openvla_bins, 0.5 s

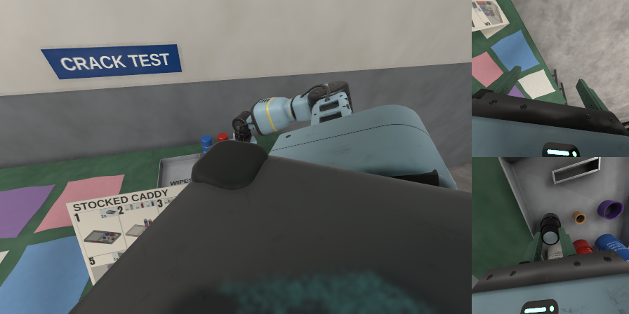R 30 20 826, 0 75 67, -98 14 -16, 32. L -577 201 48, 0 75 66, -45 59 -67, 110. Base. Head -63 41. Camera 646, 0 -75 -66

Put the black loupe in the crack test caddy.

128 141 139 128 128 128 1 128 128 128 128 128 128 255 128 128 128 128 128
